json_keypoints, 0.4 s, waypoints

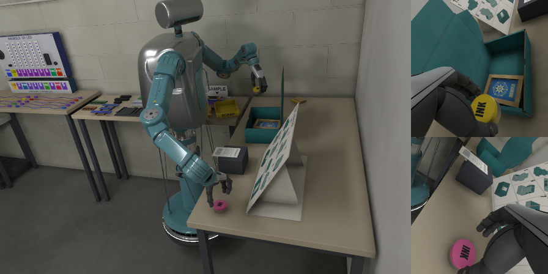R 276 -620 59, 0 0 -100, 50 87 0, 71, tips 15 4 124, 21 89 125, 4 90 125. L 413 150 178, -5 8 -100, -62 78 9, 44, tips 16 -17 124, 21 -77 125, 4 -76 125. Base. Camera 462 -1526 811, -19 86 -47, 98 16 -12
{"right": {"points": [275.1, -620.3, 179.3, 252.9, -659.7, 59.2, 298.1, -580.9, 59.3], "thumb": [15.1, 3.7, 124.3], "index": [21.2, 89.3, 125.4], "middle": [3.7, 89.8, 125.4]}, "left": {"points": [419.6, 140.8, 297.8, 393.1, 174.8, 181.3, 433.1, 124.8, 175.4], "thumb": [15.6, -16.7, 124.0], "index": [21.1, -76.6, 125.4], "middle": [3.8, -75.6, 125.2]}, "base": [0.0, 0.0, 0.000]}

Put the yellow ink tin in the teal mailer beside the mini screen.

{"right": {"points": [275.0, -620.4, 179.3, 252.7, -660.0, 59.2, 298.1, -580.6, 59.4], "thumb": [15.0, 3.9, 124.3], "index": [21.5, 89.3, 125.3], "middle": [3.5, 89.5, 125.0]}, "left": {"points": [455.6, 7.9, 267.2, 441.0, 33.2, 148.2, 464.9, -10.1, 146.4], "thumb": [16.4, -32.3, 121.3], "index": [21.2, -66.0, 123.2], "middle": [4.2, -69.0, 123.6]}, "base": [0.0, -0.1, 0.000]}
